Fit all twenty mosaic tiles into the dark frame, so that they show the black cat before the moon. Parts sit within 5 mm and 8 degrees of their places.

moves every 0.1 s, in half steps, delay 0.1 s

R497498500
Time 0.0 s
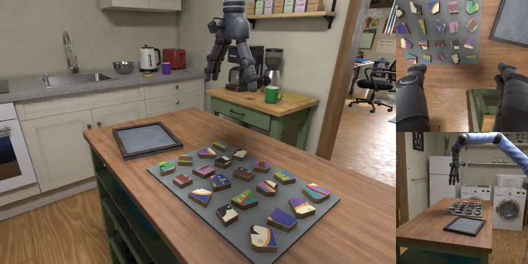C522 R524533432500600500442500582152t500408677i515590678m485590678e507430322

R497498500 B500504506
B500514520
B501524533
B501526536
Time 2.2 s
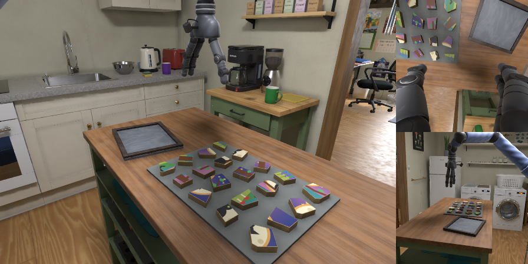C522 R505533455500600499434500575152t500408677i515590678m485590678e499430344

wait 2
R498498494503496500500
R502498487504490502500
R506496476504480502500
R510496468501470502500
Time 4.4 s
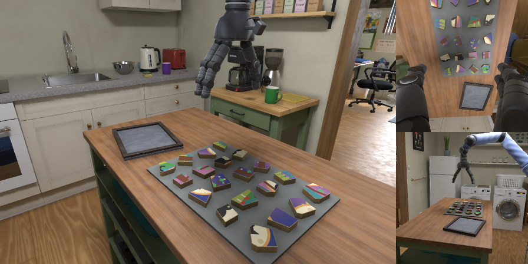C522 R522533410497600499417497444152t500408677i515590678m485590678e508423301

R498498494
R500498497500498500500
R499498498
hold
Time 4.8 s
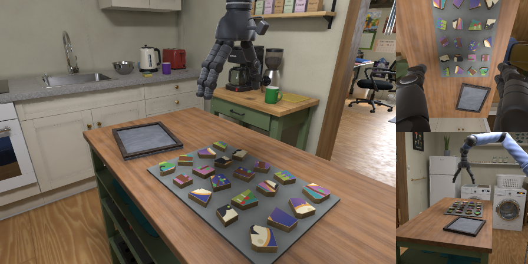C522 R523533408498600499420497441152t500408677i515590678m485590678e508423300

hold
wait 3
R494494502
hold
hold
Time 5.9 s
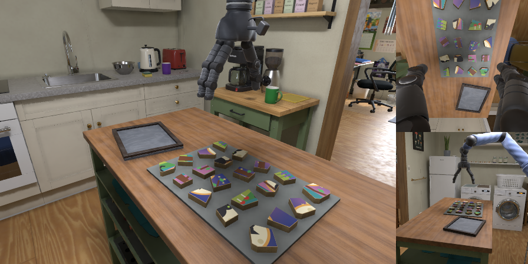C522 R523534408498600499419497441151t500413677i515586679m485586679e508423300

R538540489500506500500t500509499i500490499m500490499e546548495
R545550485499506498500t500507500i500489500m500489500e553558494
R551556483499506498500t500506500i500489500m500489500e543550495
R542546488500506500500t500506500i500488500m500488500e527534498
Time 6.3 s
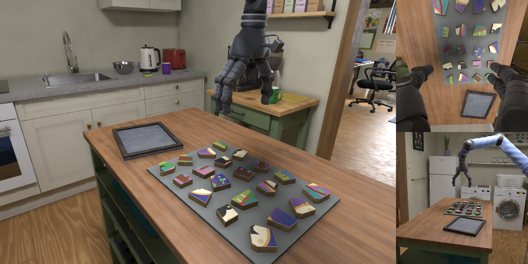C522 R533544405497600498417497444124t500425677i515571678m485571678e516431299

R532536491502506499500t500507500i500489500m500489500
R526532491500504497500t500507500i500489500m500489500
R526534491499504498500t500508500i500488500m500488500
R525532492500504500500t500508500i500488500m500488500
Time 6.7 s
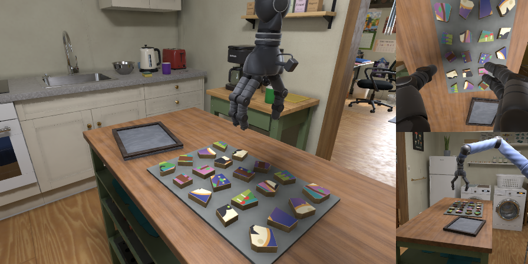C522 R541553403498600499415497447102t500433677i515557678m485557678e520437298

R525530492t500509500i500488496m500488496e527538495
R523528493502504499500t500509500i500488490m500488490e535548494
R520528493t500509499i500487483m500487483e529542497
R518528493499502498500t500509499i500489486m500489486
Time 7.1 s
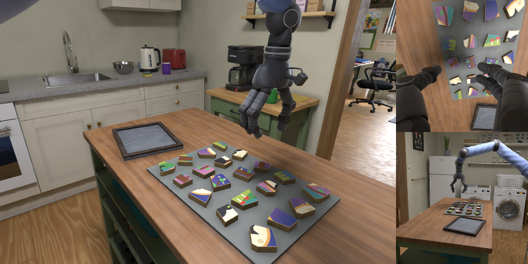C522 R548561401497600499413497450070t500445677i515538668m485538668e527446297

R516526494499502498500t500511493i500490492m500490492
R515524496500504500500t500512488i500490497m500490497
R516524494t500513484i500494499m500494499
R516524494502502499500t500512488i500495500m500495500
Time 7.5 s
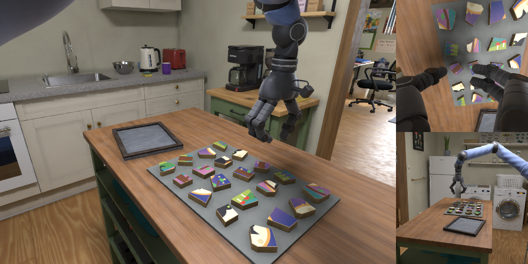C522 R551566400497600499412497452046t500459668i515527660m485527660e529449297

R515524495t500509494i500495500m500495500
R510522497500502500500t500507498
R510518497t500505500
R509518498t500505500
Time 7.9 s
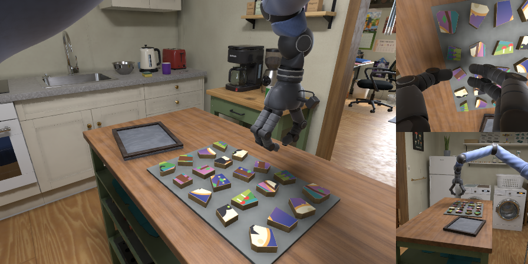C522 R555572399497600499412497453029t500471658i515522660m485522660e531453297

R507520496500502497500e516528500
R507518496t500505498i500497499m500497499e520536496
R507516496500502500500t500501500i500499500m500499500e519534497
R506516498t500504499i500497499m500497499
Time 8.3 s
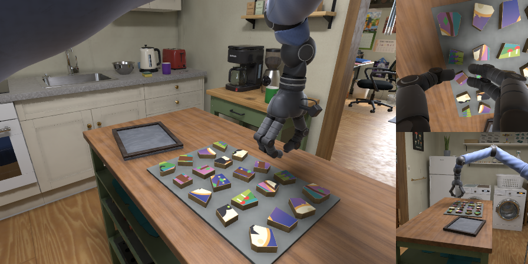C522 R557577398498600499411498454022t500476657i515521659m485521659e534457296

R504514499t500501501i500501501m500501501
R504512499
R503514497
R503512497500502500500i500501500m500501500
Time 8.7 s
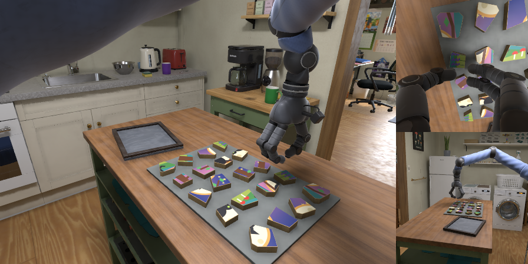C522 R559580398498600499411497454021t500477658i515521660m485521660e535461296

R503512497
R502510499
R500508500
R500506500
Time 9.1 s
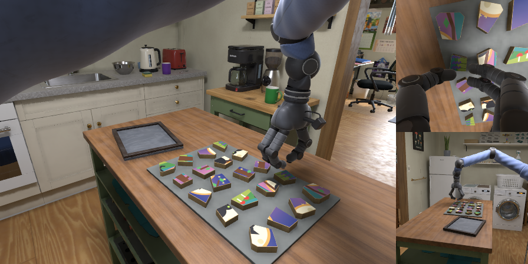C522 R560584397497600499411497455021t500477658i515521660m485521660e536463296

R500508500
R500508500
R499506498
R499506498
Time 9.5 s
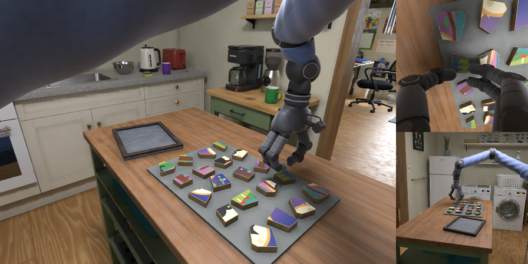C522 R561586397497600499411497455021t500477658i515521660m485521660e537464297

R499504498
R498504501
R498502501
R497502500
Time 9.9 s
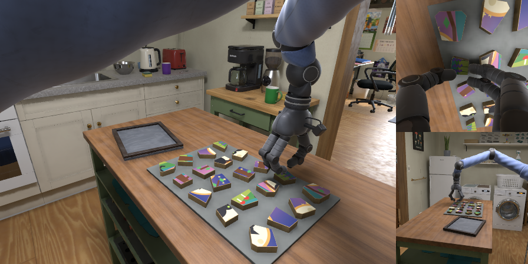C522 R561588397497600499411497455021t500477658i515521660m485521660e537465297

R497500500
R497500500
hold
R497498500
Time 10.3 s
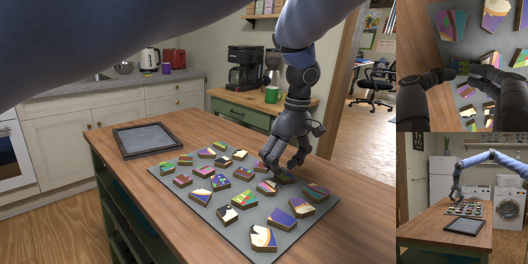C522 R561588397497600499411497455021t500477658i515521660m485521660e538466297

R497498500
hold
R497498500
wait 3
R500504500
R503510500
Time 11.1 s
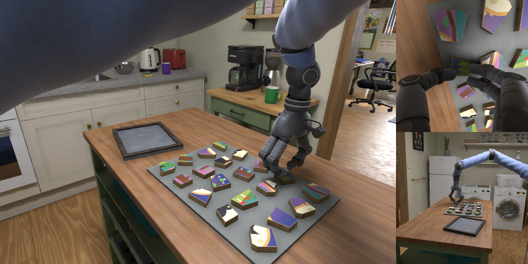C522 R561589397497600499411497455021t500477658i515521660m485521660e538466297

R500512500
R497510500
R497506500
R497504500
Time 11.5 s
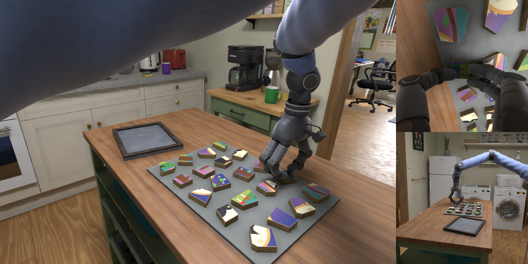C522 R562592397497600499411497455021t500477658i515521660m485521660e538468297

R497504500
R497504500e507518499
Re507518499
hold
